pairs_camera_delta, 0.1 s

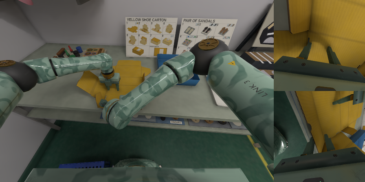R -44 80 493, 6 6 100, 7 -100 5, 34. L -157 -16 621, 0 61 79, 100 6 -5, 53. Base. Head 0 52. Camera 494, 0 -62 -79

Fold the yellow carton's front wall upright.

R: position x=+1 y=-20 z=+12 rotation rx=-9.0 ry=-0.8 rz=+0.6 grip=-12 | L: position x=-1 y=+7 z=+6 rotation rx=-0.6 ry=+0.7 rz=-0.2 grip=+1 | base forward=+0 left=+0 turn_left=+0.0 | head pan=+0.2 tilt=-0.1
